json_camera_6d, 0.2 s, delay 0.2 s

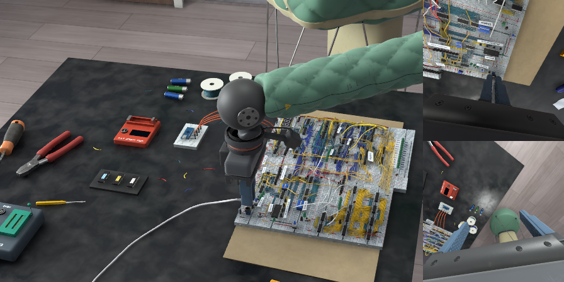R -226 -430 1620, 8 80 59, -45 -50 74, 110. L 69 105 1313, 7 80 59, -30 58 -75, 7. Camera 919, -8 -80 -59
{"right": {"position": [-0.226, -0.430, 1.620], "rotation": [-0.891, 0.324, -0.318, -0.447, -0.502, 0.740], "gripper": 0.110}, "left": {"position": [0.069, 0.105, 1.313], "rotation": [0.950, 0.123, -0.287, -0.303, 0.584, -0.753], "gripper": 0.007}}

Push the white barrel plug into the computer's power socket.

{"right": {"position": [-0.225, -0.430, 1.619], "rotation": [-0.891, 0.323, -0.319, -0.447, -0.502, 0.741], "gripper": 0.110}, "left": {"position": [0.068, 0.108, 1.314], "rotation": [0.947, 0.129, -0.294, -0.312, 0.584, -0.749], "gripper": 0.000}}
